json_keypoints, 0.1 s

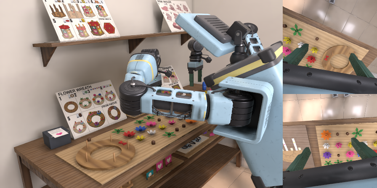R 410 -279 286, 0 0 -100, 0 100 0, 110. L 464 114 273, 0 0 -100, 0 100 0, 110. Base. Camera -120 1031 600, 56 -79 -26, -83 -56 -6
{"right": {"points": [409.6, -279.1, 406.1, 410.0, -344.4, 286.3, 410.0, -214.4, 285.9]}, "left": {"points": [463.9, 114.2, 393.2, 464.3, 178.9, 273.0, 464.3, 48.9, 273.3]}, "base": [0.0, 0.0, 0.000]}

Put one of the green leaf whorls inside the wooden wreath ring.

{"right": {"points": [411.4, -281.4, 404.8, 411.6, -346.4, 284.8, 411.6, -216.4, 284.8]}, "left": {"points": [465.7, 111.9, 392.6, 465.8, 176.9, 272.6, 465.8, 46.9, 272.6]}, "base": [15.6, -20.2, -0.018]}
